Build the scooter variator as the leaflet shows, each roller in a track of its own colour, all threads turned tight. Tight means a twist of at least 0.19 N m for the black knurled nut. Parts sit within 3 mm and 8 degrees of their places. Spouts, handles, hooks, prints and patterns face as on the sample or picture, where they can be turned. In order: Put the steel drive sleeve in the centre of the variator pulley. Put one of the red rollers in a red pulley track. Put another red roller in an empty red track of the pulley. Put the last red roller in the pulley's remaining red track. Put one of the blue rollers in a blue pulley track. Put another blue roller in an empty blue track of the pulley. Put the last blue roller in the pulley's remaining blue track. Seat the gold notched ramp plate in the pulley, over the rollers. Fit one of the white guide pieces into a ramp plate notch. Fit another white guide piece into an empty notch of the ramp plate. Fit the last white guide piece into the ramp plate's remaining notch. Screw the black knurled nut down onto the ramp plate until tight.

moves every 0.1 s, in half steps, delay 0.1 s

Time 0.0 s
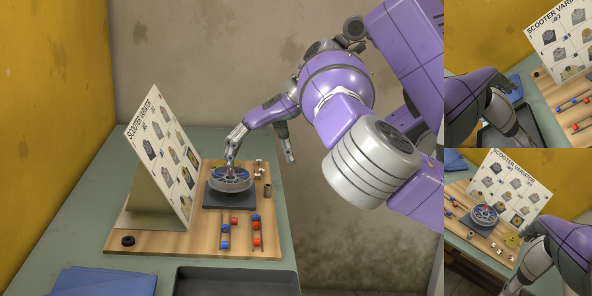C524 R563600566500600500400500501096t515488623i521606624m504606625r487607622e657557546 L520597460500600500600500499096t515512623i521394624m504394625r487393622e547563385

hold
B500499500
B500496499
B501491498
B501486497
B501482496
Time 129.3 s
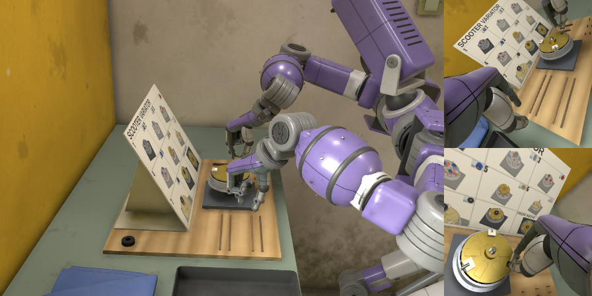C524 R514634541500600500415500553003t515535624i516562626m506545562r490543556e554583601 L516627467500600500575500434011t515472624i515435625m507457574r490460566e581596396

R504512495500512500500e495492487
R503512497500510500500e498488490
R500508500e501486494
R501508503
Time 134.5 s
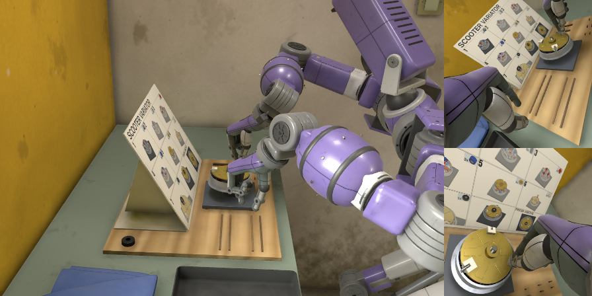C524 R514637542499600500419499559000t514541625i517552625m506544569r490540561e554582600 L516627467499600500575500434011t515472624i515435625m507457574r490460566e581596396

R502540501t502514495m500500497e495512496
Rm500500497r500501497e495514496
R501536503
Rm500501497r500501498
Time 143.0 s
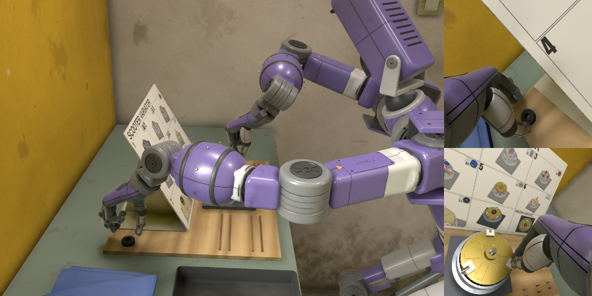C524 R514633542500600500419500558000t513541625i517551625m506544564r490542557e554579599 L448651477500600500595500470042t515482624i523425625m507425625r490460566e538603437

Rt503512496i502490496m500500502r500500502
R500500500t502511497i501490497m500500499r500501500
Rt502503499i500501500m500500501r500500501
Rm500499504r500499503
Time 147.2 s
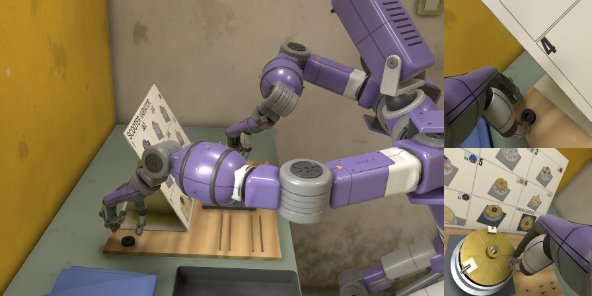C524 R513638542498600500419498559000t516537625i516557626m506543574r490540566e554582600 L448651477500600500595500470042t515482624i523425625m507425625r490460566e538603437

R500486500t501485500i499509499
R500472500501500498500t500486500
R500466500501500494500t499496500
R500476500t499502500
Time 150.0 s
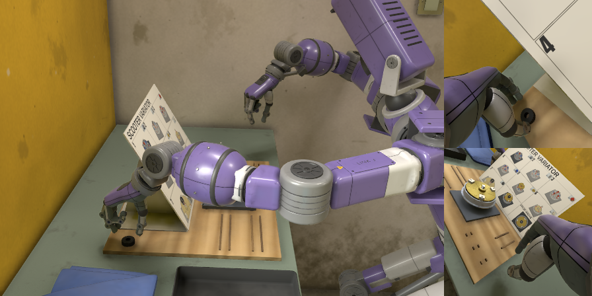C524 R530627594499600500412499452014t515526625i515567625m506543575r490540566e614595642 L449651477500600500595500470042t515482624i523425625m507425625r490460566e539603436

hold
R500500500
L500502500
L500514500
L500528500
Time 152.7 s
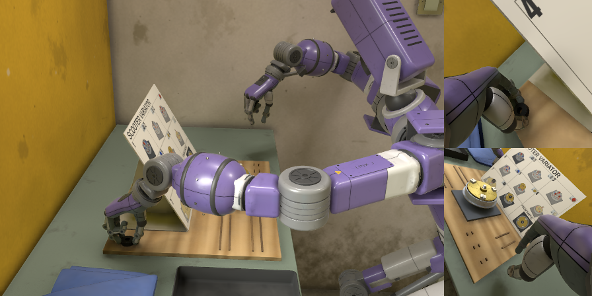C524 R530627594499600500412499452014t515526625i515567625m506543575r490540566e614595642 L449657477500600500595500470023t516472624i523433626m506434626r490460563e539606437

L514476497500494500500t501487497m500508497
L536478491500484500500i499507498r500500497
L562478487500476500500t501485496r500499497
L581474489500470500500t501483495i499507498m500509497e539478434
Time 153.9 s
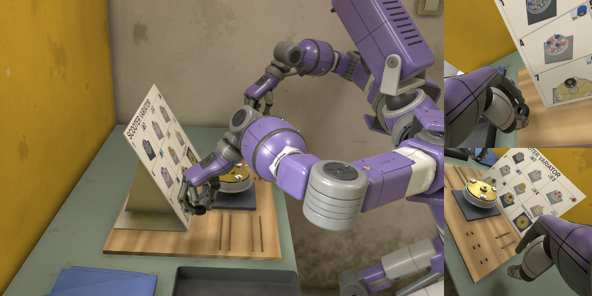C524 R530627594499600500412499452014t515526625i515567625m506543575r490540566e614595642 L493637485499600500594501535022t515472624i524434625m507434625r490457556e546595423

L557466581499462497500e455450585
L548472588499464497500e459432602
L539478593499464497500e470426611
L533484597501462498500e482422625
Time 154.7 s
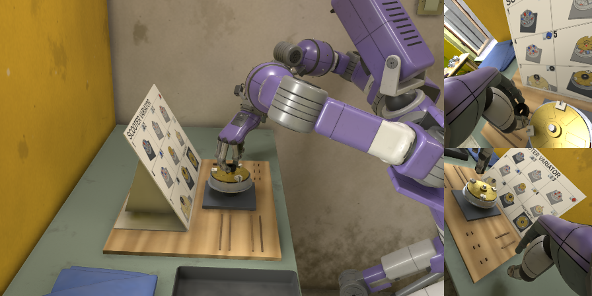C524 R530627594499600500412499452014t515526625i515567625m506543575r490540566e614595642 L508630524500600500560500580022t515472624i524434625m507434625r490457556e537571472

L500510550501468498500e508502577
L499508534502472501500e510500554
L498504519502482501500e505502528
hold
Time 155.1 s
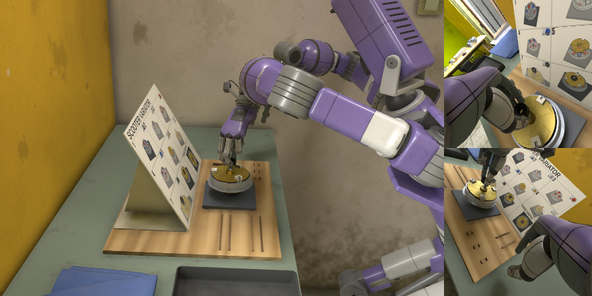C524 R530627594499600500412499452014t515526625i515567625m506543575r490540566e614596642 L508632532500600500543500591022t515472624i524434625m507434625r490457556e539571485

L500500500500498500500
hold
hold
L500504500
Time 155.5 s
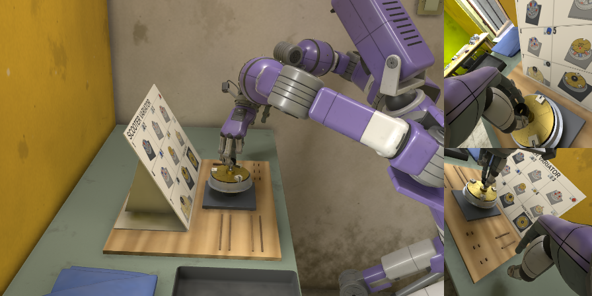C524 R530627594499600500412499452014t515526625i515567625m506543575r490540566e614595642 L508632532500600500542500591022t515472624i524434625m507434625r490457556e539572485

L502506501
L502510501
L502510501
L500510500
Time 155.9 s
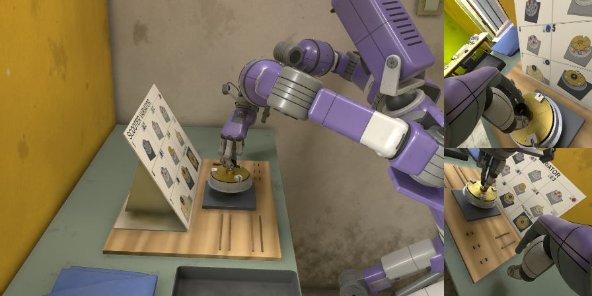C524 R530627594499600500412499452014t515526625i515567625m506543575r490540566e614595642 L508634532500600500542500591022t515472624i524434625m507434625r490457556e538573485

L500510500
hold
L500506500
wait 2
L500504500500526500500
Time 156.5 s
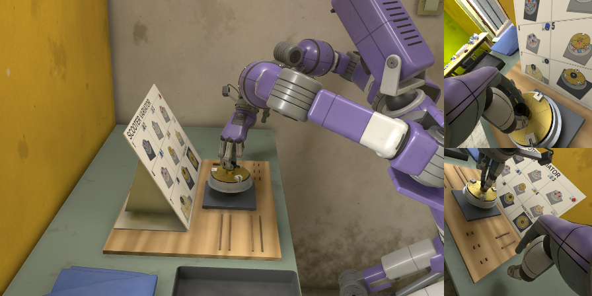C524 R530627594499600500412499452014t515526625i515567625m506543575r490540566e614595642 L508635532500600500542500591022t515472624i524434625m507435625r490457556e538573485

L500504500500554500500
L500506500501576498500e499480447
L500506500501592498500
L503506499500598500500t503482495e493504414
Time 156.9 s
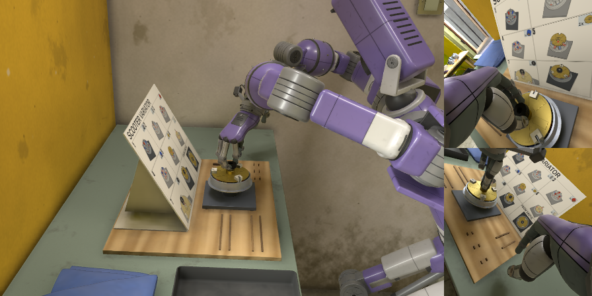C524 R530627594499600500412499452014t515526625i515567625m506543575r490540566e614595642 L508635532500600500576500565022t515472624i524435625m507435625r490457556e538569474

L503506499500604500500
L500506500501602498500
L500506500501602498500
L503506499500604500500
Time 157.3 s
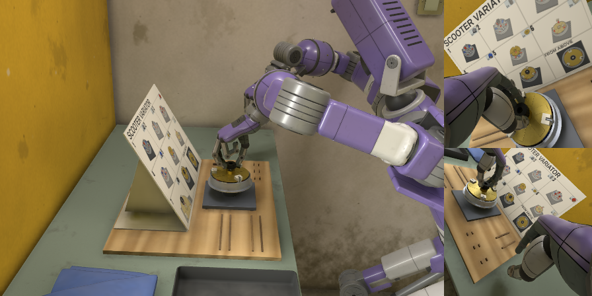C524 R530627594499600500412499452014t515526625i515567625m506543575r490540566e614595642 L508635532500600500600500496022t516472624i524435625m507435625r490457556e538573454

L503506499500602500500e511530422
L503506499501598498500
L503506499501594498500
L500506500500590500500
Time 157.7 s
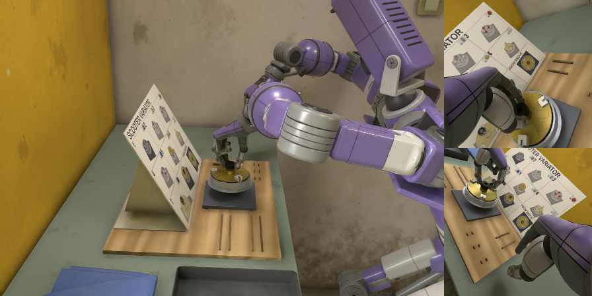C524 R530627594499600500412499452014t515526625i515567625m506543575r490540566e614596642 L508635532500600500565500424022t516472624i524434625m507434625r490457556e540580440

L500506500500588500500
L501506498501588498500e489540506
Re498496499 L500506500501588498500
L500506500500592500500
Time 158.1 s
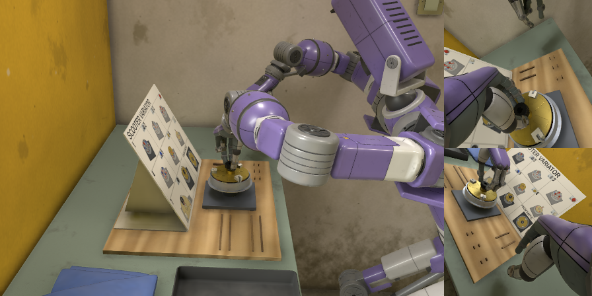C524 R530627594499600500412499452014t515526625i515567625m506543575r490540566e614595642 L508635532500600500513500401022t516472624i524434625m507435625r490457556e537588441

L500506500500596500500t500482495i498509497m499509497
L500506500501602498500
L500506500501602498500e482516594
L500506500500600500500
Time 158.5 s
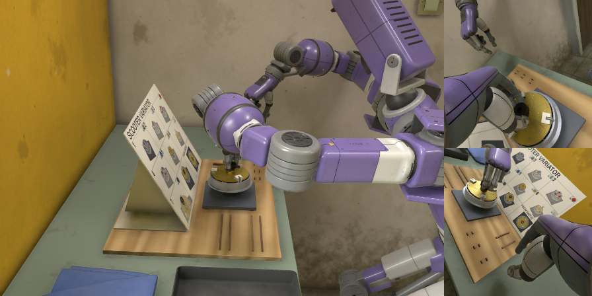C524 R530627594499600500412499452014t515526625i515567625m506543575r490540566e615595642 L508635532500600501444501417022t516472624i523434625m506435625r490457556e533595457

L500504500497602501500
L500504500497596501500
L499504502498580499500
L499504502498562499500e514482575
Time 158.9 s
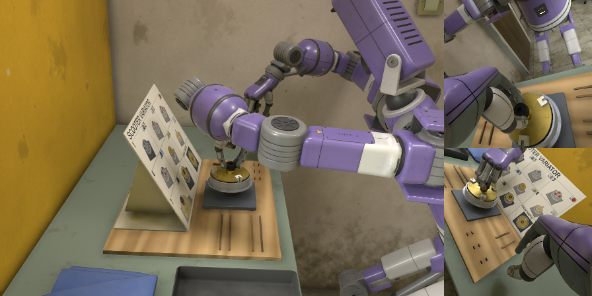C524 R530627594499600500412499452014t515526625i515567625m506543575r490540566e614595642 L508635532500600501403500474022t516472624i523434625m506435625r490457556e533594480

L502506501500556500500e515458561
L502506501500554500500e521444563
Re498502499 L500506500500552500500e528450566
Re498502499 L499504502499546502500e531464561
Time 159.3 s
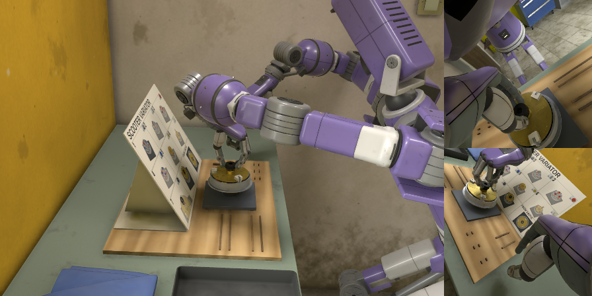C524 R530627594499600500412499452014t515526625i515567625m506543575r490540566e614596642 L508635532501600501401500515022t516472625i523435625m506436625r490457556e537584494

L499504502499528502500
hold
L498504499
L498504499500502500500
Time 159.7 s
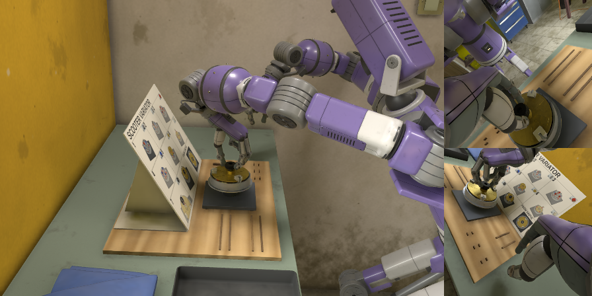C524 R530627594499600500412499452014t515526625i515567625m506543575r490540566e614596642 L508635532500600500405500531022t516472625i523435625m506435625r490457556e540582498

hold
hold
L500504500500498500500t500486496i499506498m500506498
Lt500495499i500502500m500502500
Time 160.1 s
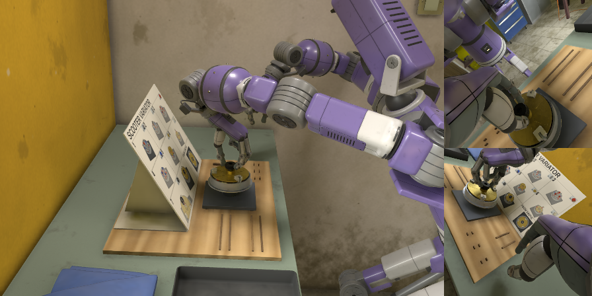C524 R530627594499600500412499452014t515526625i515567625m506543575r490540566e614596642 L508635532500600500405500532022t516472625i523435625m506435625r490457556e540582497

Lt500501500i500499500m500499500
R500500500 L499504502500494500500t500501500i500499500m500499500
L498504499500474500500t500502500i500498500m500498500
Re502500501 L498504499500452500500t500502500i500498500m500498500e482506455
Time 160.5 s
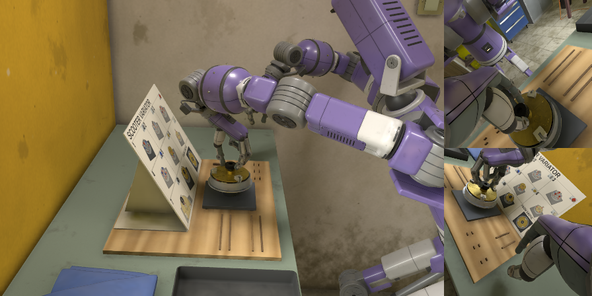C524 R530627594499600500412499452014t515526625i515567625m506543575r490540566e614596642 L508635533500600500404500527026t516474625i523433625m506434625r490457556e539582496

Re500498500 L500502500500426500500t500506500i500494500m500494500r500501502e473510421
Re498498499 L500500500500406500500i500494500m500494500r500501505e471512390
Re500498500 L501498498501402498500t500504500r500503506e477518375
L501498498503398499500i500499501r500502506e486520368
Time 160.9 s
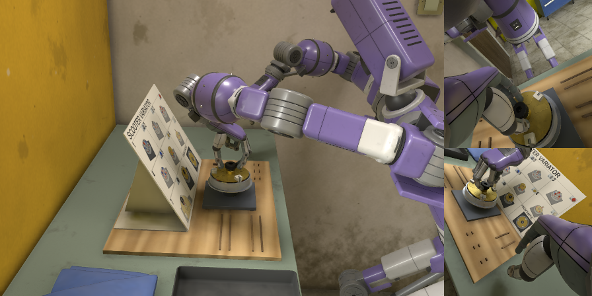C524 R530627594499600500412499452014t515526625i515567625m506543575r490540566e614596642 L508636532500600499405499469037t515479625i523427625m506428625r490458559e533585474

L500498500502398501500r500501505
L500498500502398501500i500501500r500500504
L500498500502400501500e525464404
L500498500502398501500
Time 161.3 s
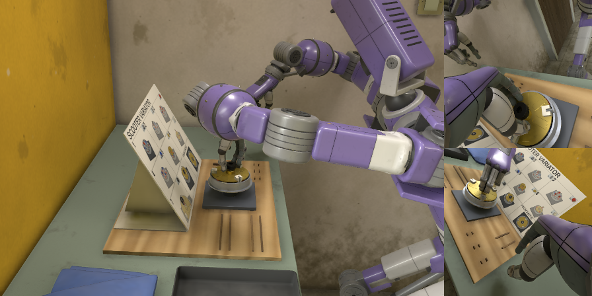C524 R530627594499600499412499452014t515526625i515567625m506543575r490540566e614596642 L508635532500600499452499412038t515480625i523427625m506426625r490460565e536582451

L503500499502400501500e537426448
L503500499503404499500
L500500500503420499500e542404509
L500500500500438500500
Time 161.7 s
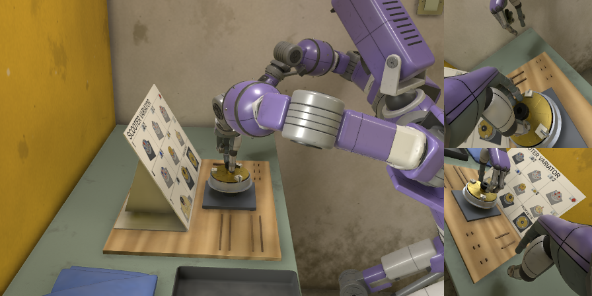C524 R530627594499600500412499452014t515526625i515567625m506543575r490540566e614595642 L508635532500600500523500403038t515480625i523427625m506426625r490460566e544564446

L501500498500448500500e540418545
L501500498500448500500e526450531
L501500498498446499500e509484515
L499498502500442500500e502494512
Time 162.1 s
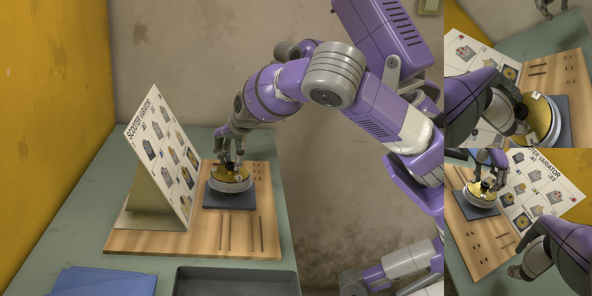C524 R530627594499600500412499452014t515526625i515567625m506543575r490540566e614596642 L508635532500600500559500420038t515480625i523427625m506426625r490460566e549553452

L497498501502442501500e496500514
L499500502500434500500e485514515
L499502502500416500500e471532527
L499500502499404502500e462546538
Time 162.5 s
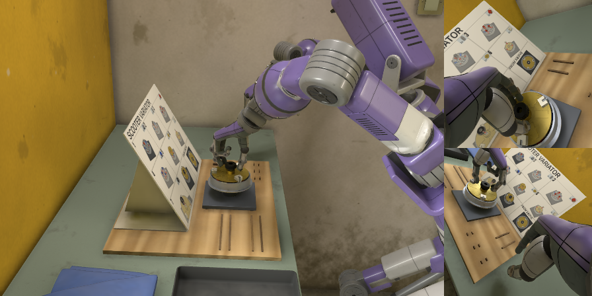C524 R530627594499600500412499452014t515526625i515567625m506543575r490540566e614595642 L508635532501600500590499456038t515480625i523427625m506426625r490460566e546556456

L499498502499398502500e456562553
L500498500500396500500e455574559
L500500500501396498500e469560574
L502502501500398500500
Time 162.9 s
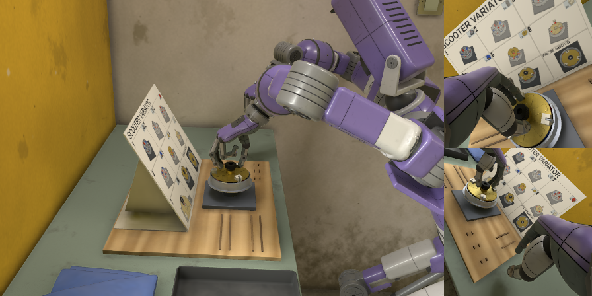C524 R530627594499600500412499452014t515526625i515567625m506543575r490540566e614595642 L508635532500600501595500530038t515480625i523427625m506426625r490460566e538569469

L504502502498398499500e503512586
L502502501498398499500
L500500500500398500500e498540566
L500500500500410500500
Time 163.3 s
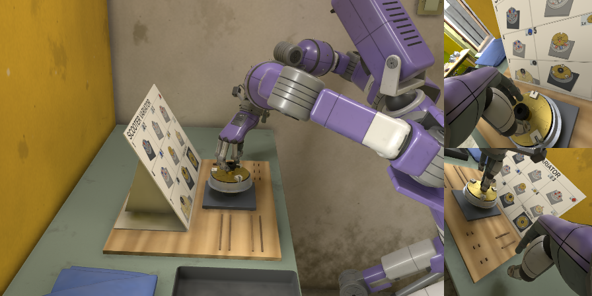C524 R530627594499600500412499452014t515526625i515567625m506543575r490540566e614595642 L508635532500600500546500589038t515480625i523427625m506426625r490460566e538575485

L501502498500426500500e505518544
L502500501500446500500e510498537
L499498502500474500500
hold
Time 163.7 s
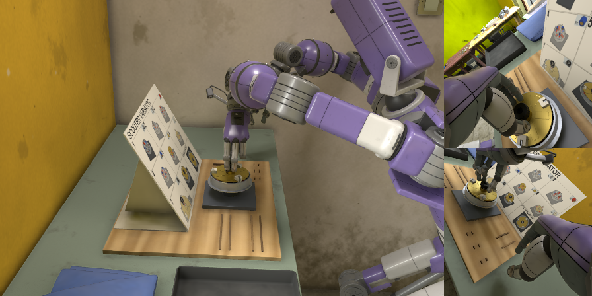C524 R530627594499600500412499452014t515526625i515567625m506543575r490540566e614595642 L508635532500600500498500600038t515480625i523427625m506426625r490460566e539576492

hold
hold
L500500500500500500500t500494500i500504500m501505500
L501500498500498500500
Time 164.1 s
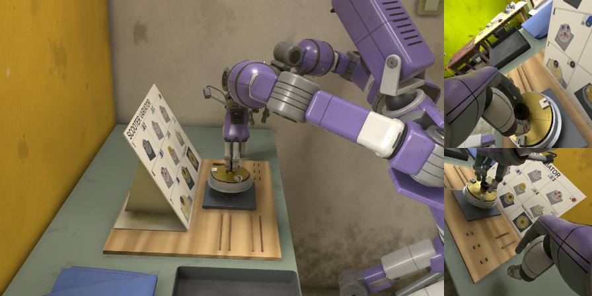C524 R530627594499600500412499452014t515526625i515567625m506543575r490540566e614595642 L508635532500600500498500600037t516479625i523428625m506427625r490460566e539577493

Li500504500m500505500
L500500500t499495500i500504500m500505500
Lt499500500i500504500m500505500
L500500500500504500500i500504500m500505500
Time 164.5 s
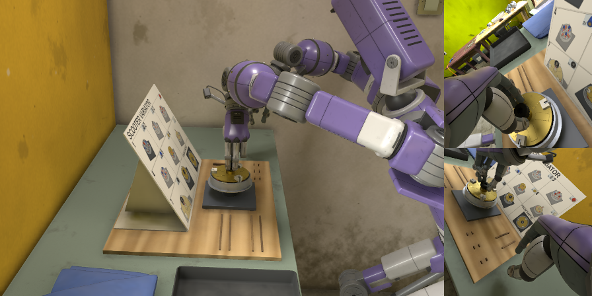C524 R530627594499600500412499452014t515526625i515567625m506543575r490540566e614595642 L508635532500600500497500600026t515474625i523433625m506434626r490460566e539577492

L500502500500526500500t500497499i500499500m500501500e494504484
L500502500500554500500t501489497i500502499m500503498r500500499e489504465
L500500500500578500500t501482495i499505498m500506497r500500497
L498500499500594500500t501480495i499509498m499508497e496470442
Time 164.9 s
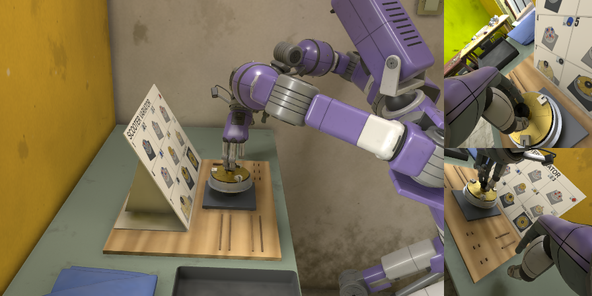C524 R530627594499600500412499452014t515526625i515567625m506543575r490540566e614596642 L508635532500600500534500594024t515473624i524433625m506434625r490460565e537576486

L498500499500598500500t501481495r500500497
L498498499500600500500r500500497
L498500499500602500500m500508497
L498500499502602501500r500499497
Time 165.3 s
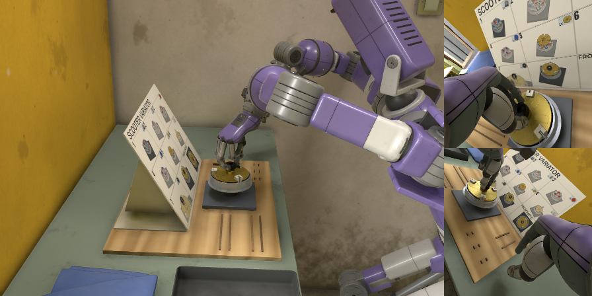C524 R530627594499600499412499452014t515526625i515567625m506543575r490540566e614595642 L508635532500600500589500545023t515472624i524434625m505435625r490460561e537572470

L498500499501602498500
L500500500501600498500r500499497e508510405
L500500500500600500500
L500500500500600500500
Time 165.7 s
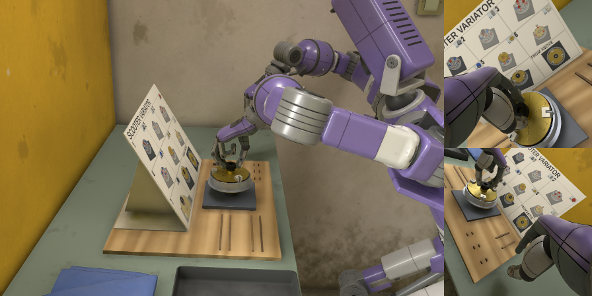C524 R530627594499600499412499452014t515526625i515567625m506543575r490540566e615595642 L508635532500600499596500471023t515472624i524434625m506435625r490459558e538575450

L500500500501598498500r500499498e510532435
L500500500503596499500
L499500502502592501500
L499500502500586500500
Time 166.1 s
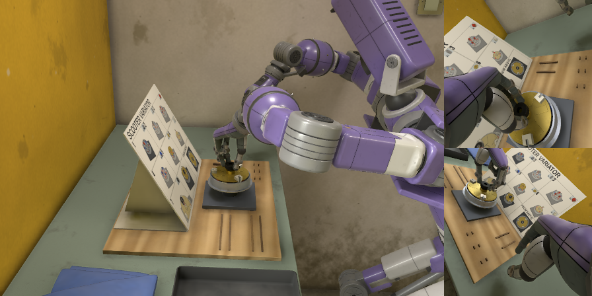C524 R530627594499600500412499452014t515526625i515567625m506543575r490540566e615595642 L508635532500600500554500416023t515472624i524434625m506435625r490458556e539582439

L499500502500588500500e491532505
L499500502500592500500
L501500503500594500500
L502500501500600500500
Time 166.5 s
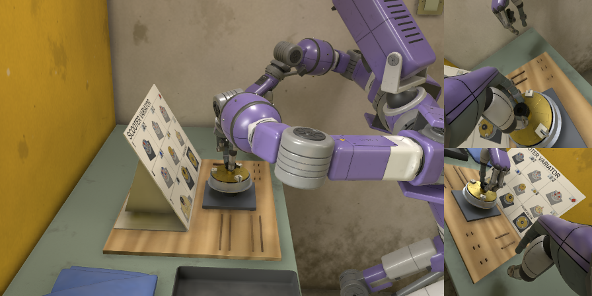C524 R530627594499600500412499452014t515526625i515567625m506543575r490540566e615594642 L508635532500600500490500401023t515472624i524434625m506435625r490458556e536591443

L502500501500602500500
L502500501500602500500e479510595
L502500501497602501500
L502500501497602501500
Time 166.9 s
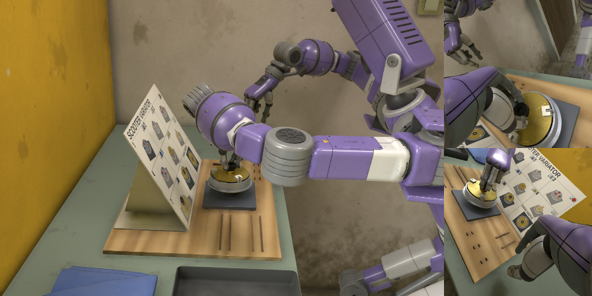C524 R530627594499600500412499452014t515526625i515567625m506543575r490540566e614596642 L508635532500600501425501434022t515472624i524434625m506435625r490458556e532595463

L502500501497598501500
L502498501497580501500
L504500502497564501500e511478576
L504500500496558500500e519454567
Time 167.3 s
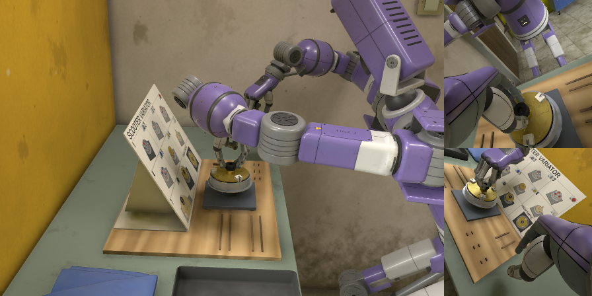C524 R530627594499600500412499452014t515526625i515567625m506543575r490540566e614596642 L508635532501600502401501489022t516472624i524434625m506435625r490458556e533593483

L504500500495556502500e524442567
Re500502500 L503500499497552503500e529446565
Re500506500 L501500498497548501500e531456561
L501498498497530501500
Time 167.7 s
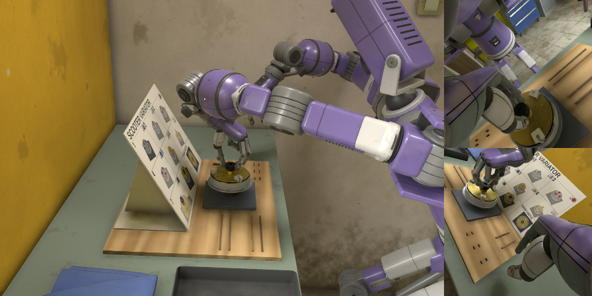C524 R530627594499600500412499452014t515526625i515567625m506543575r490540566e614596642 L508635533501600501404500528022t516472624i524434625m506436625r490458556e539583496

hold
hold
Lt499487496i499506498m500504498r500499500
L501500498497498501500t500496499i500502499m500501499r500499500
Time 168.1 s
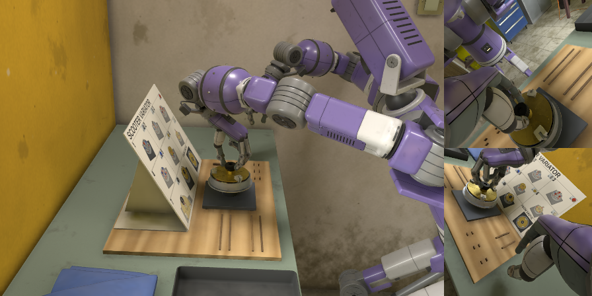C524 R530627594499600500412499452014t515526625i515567625m506543575r490540566e614596642 L508635533500600501405500532023t516472624i524434625m506436625r490458556e540582498

Lt500501500i500499500m500499500r500501500
L501498498500494500500t501501500i500498500m500499500r500501500
L500498500500474500500t501501500i500498500m500498500
L500500500500450500500t500502500i500497500m500497500e481504453
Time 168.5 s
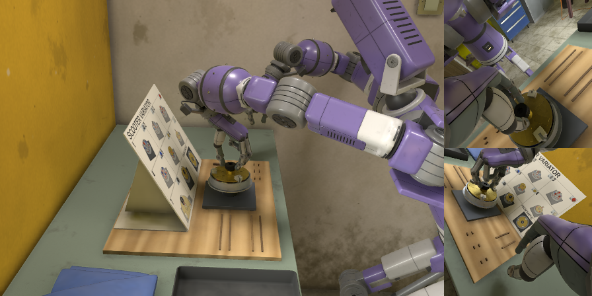C524 R530627594499600500412499452014t515526625i515567625m506543575r490540566e614596642 L508635533500600500403500523027t516475625i524432625m506434625r490458556e539581496

Re500500500 L499502497500426500500t500506500i500494500m500494500r500500502e471512416
Re500498500 L499502497500406500500i500496500m500494500r500501505e469514385
L501500498500398500500t499503499i500497500r500501505e478522369
L500498500502396501500m501498500r500501506e486524368
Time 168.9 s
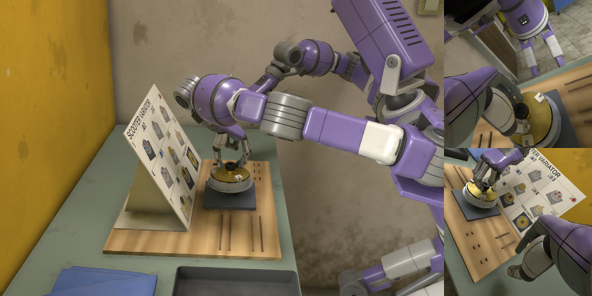C524 R530627594499600500412499452014t515526625i515567625m506543575r490540566e614596642 L508636532500600499408499460038t516480624i524427625m506428625r490459560e533585474

L498496499502394501500t499499500r500501505
L500498500503396499500r500501505e515478389
L502498501503396499500
L501500498502398501500e533446423
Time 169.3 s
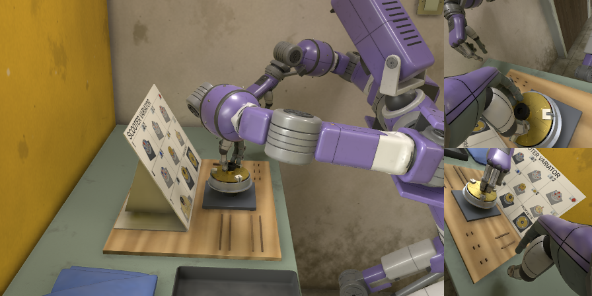C524 R530627594499600499412499452014t515526625i515567625m506543575r490540566e614596642 L508635532500600499464499407037t515479624i524427625m507427625r490460566e536582450

L500502500502400501500
L502500501502404501500e543404481
L502500501502420501500
L500500500500440500500
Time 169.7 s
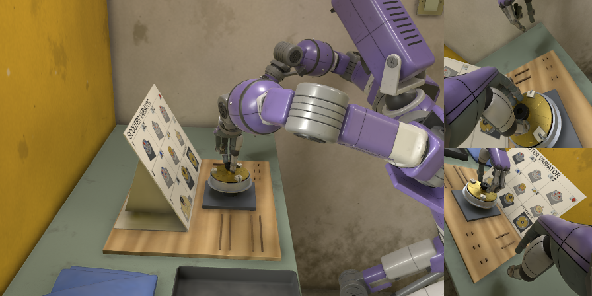C524 R530627594499600500412499452014t515526625i515567625m506543575r490540566e614596642 L508635533499600500531500405037t515479624i524427625m507427625r490460566e544563446

L500502500501450498500
L501500498501452498500e527448533
L501500498500448500500e513478516
L500500500500442500500e501494513
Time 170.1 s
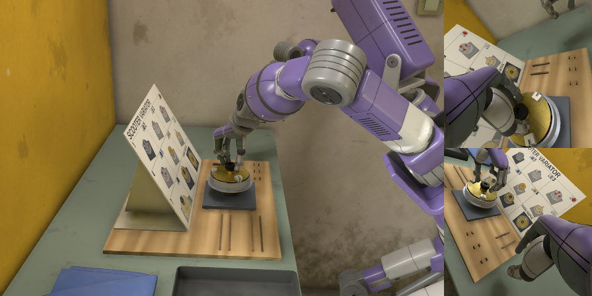C524 R530627594499600500412499452014t515526625i515567625m506543575r490540566e614596642 L508635532500600500564500423037t515479624i524427625m507427625r490460566e550552452

L497498501500438500500e494502515
L497500501500432500500e484516517
L499500502500416500500e471534527
L499500502499402502500e460550542
